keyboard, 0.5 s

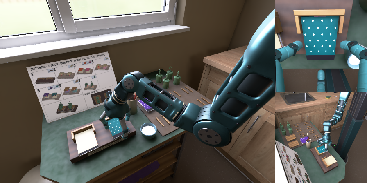R -90 474 395, 0 100 0, 100 0 -4, 94, tips 0 -55 153, 48 28 152, -48 27 152. Base. Camera 551, -1 59 81, 100 2 0

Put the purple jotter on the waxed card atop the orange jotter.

> d77 r33 w36 k2 l2
